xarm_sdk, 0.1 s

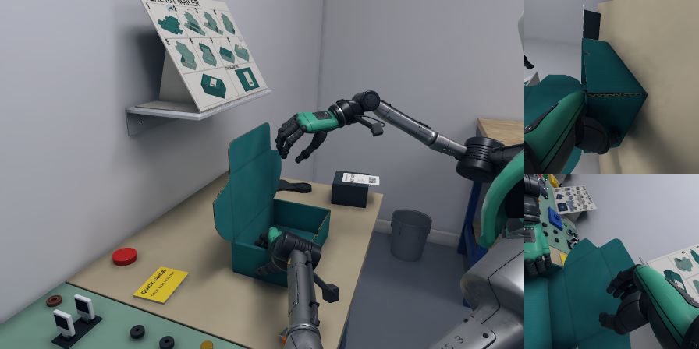R 587 -44 236, 45 29 -85, 26 86 43, 34, tips 15 22 125, 21 72 125, 4 71 126, -13 71 121, -28 74 110. L 522 132 30, 66 14 -74, -28 96 -7, 5, tips 15 -34 124, 21 -54 125, 4 -55 125, -13 -55 122, -28 -56 109. Base. Camera 66 636 521, 63 -69 -37, -74 -68 1
right.set_servo_cartesian([586.8, -43.6, 235.9, 153.1, 18.1, 154.2])
right.set_gripper_position(304)
right.move_thumb(15.1, 22.1, 124.6)
right.move_index(20.9, 71.5, 125.3)
right.move_middle(3.8, 71.3, 125.6)
right.move_ring(-12.7, 71.5, 121.2)
right.move_little(-27.8, 74.2, 109.5)
left.set_servo_cartesian([522.0, 131.9, 30.2, -174.5, 42.1, -160.0])
left.set_gripper_position(45)
left.move_thumb(14.8, -34.2, 124.2)
left.move_index(21.3, -54.0, 125.2)
left.move_middle(4.3, -54.6, 125.0)
left.move_ring(-12.9, -54.6, 121.7)
left.move_little(-27.8, -55.7, 109.5)
base.move(0.0, 0.0, 0.0)

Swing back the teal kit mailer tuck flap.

right.set_servo_cartesian([586.9, -17.7, 283.3, 147.8, 12.1, 136.8])
right.set_gripper_position(307)
right.move_thumb(14.9, 22.8, 124.5)
right.move_index(21.0, 71.9, 125.2)
right.move_middle(3.8, 71.8, 125.7)
right.move_ring(-12.6, 71.5, 121.2)
right.move_little(-27.9, 74.3, 109.5)
left.set_servo_cartesian([522.7, 132.9, 25.0, -174.4, 42.8, -159.8])
left.set_gripper_position(0)
left.move_thumb(15.9, -48.5, 119.9)
left.move_index(20.7, -49.2, 123.3)
left.move_middle(4.2, -51.7, 123.7)
left.move_ring(-11.9, -49.6, 119.7)
left.move_little(-27.9, -53.7, 108.6)
